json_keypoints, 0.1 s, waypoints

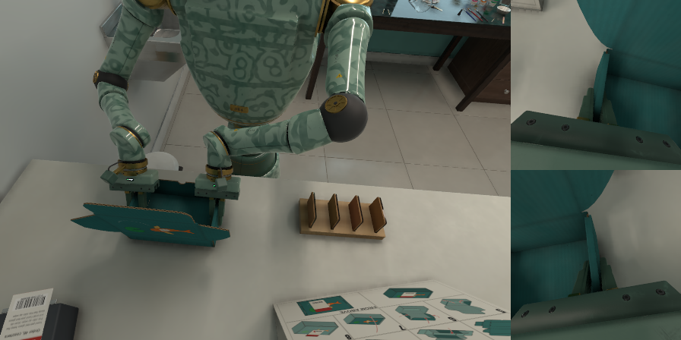R 518 -192 27, 58 10 -81, 18 -98 1, 16. L 492 24 36, 62 7 -78, 12 -99 1, 9. Base. Camera 759 158 682, -57 -8 -82, -21 98 5
{"right": {"points": [447.4, -204.5, 123.4, 514.3, -174.4, 26.6, 520.9, -210.2, 26.9]}, "left": {"points": [418.3, 14.8, 130.1, 494.1, 9.0, 36.0, 490.4, 38.1, 35.9]}, "base": [0.0, 0.0, 0.000]}

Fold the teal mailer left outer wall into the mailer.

{"right": {"points": [446.4, -204.6, 114.7, 515.0, -173.8, 19.5, 521.8, -209.1, 19.7]}, "left": {"points": [420.6, 16.4, 120.1, 495.0, 14.1, 25.5, 492.6, 33.9, 25.2]}, "base": [-0.8, 0.0, 0.001]}
